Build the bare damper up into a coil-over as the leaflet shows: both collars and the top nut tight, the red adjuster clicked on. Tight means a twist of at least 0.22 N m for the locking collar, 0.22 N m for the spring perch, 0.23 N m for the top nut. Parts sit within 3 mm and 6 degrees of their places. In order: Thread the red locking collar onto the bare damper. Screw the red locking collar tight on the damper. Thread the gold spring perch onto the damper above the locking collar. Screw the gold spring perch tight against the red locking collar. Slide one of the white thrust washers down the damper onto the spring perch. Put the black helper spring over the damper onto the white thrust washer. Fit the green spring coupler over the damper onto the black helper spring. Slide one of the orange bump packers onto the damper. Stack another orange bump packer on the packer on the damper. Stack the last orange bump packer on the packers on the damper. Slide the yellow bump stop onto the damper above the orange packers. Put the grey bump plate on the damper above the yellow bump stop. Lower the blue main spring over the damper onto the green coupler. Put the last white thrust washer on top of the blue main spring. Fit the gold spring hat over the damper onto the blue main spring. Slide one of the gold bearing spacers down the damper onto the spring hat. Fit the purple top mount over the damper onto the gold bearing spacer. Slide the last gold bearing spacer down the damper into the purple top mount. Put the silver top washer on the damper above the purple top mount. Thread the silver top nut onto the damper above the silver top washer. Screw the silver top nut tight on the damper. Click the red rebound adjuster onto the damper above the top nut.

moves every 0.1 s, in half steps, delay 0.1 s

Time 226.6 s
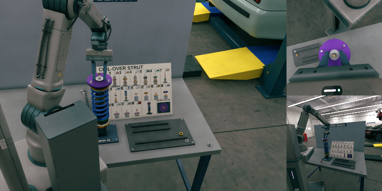C538 R462675498501590457400499497035e445571452

hold
hold
R500500500500500500512
hold
hold
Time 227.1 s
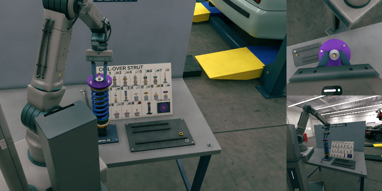C538 R462675498501590457400499497047e445571452

hold
R500486498
R500460498
R508438498502498500500
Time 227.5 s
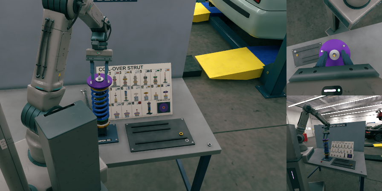C538 R462673498501590457400499497047e444571452

R524428498
R550450496506496501500
R579496493511492502500
R593534492513490501500
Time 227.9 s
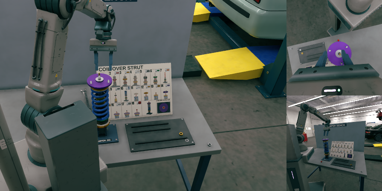C538 R472663497502592462400499493047e443569445

R595550494511490502500
R592554498513490501486
R589560501515490501500e550516513
R585564504515490501500e555520514
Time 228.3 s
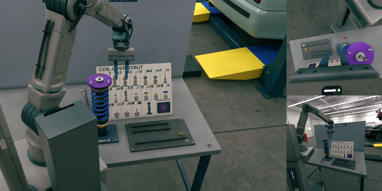C538 R491674496503595470401499486033e451572448

R580570506515492501500e556526519
R574576509515494501500e557530521
R571578512513494501500e561536522
R571580512513492501500
